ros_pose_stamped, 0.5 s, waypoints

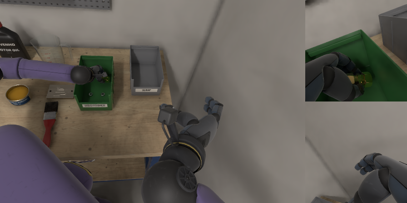R 456 -112 1338, 54 70 -47, 77 -63 -5, 83, tips 17 -11 104, 26 92 107, 7 92 107. L 581 352 950, 31 -18 -93, -59 -81 -4, 16, tips 17 -32 105, 26 -63 106, 7 -63 106. Camera 210 -172 1669, 50 30 -81, 64 -76 11
right_pose: {position: {x: 0.4560, y: -0.1120, z: 1.3383}, orientation: {x: -0.779, y: -0.355, z: -0.457, w: 0.242}}
right_gripper: {position: 0.0826}
right_thumb: {thumb_x: 0.0167, thumb_y: -0.0108, thumb_z: 0.1042}
right_index: {index_x: 0.0263, index_y: 0.0917, index_z: 0.1066}
right_middle: {middle_x: 0.0072, middle_y: 0.0917, middle_z: 0.1066}
left_pose: {position: {x: 0.5805, y: 0.3521, z: 0.9495}, orientation: {x: 0.934, y: -0.307, z: 0.177, w: 0.039}}
left_gripper: {position: 0.0157}
left_thumb: {thumb_x: 0.0167, thumb_y: -0.0315, thumb_z: 0.1048}
left_index: {index_x: 0.0263, index_y: -0.0628, index_z: 0.1061}
left_middle: {middle_x: 0.0072, middle_y: -0.0628, middle_z: 0.1061}

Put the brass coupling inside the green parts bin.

right_pose: {position: {x: 0.4559, y: -0.1121, z: 1.3383}, orientation: {x: -0.779, y: -0.355, z: -0.457, w: 0.242}}
left_pose: {position: {x: 0.5805, y: 0.3522, z: 0.9189}, orientation: {x: 0.934, y: -0.307, z: 0.178, w: 0.039}}
left_gripper: {position: 0.0000}
left_thumb: {thumb_x: 0.0200, thumb_y: -0.0478, thumb_z: 0.0988}
left_index: {index_x: 0.0263, index_y: -0.0496, index_z: 0.1020}
left_middle: {middle_x: 0.0072, middle_y: -0.0573, middle_z: 0.1048}
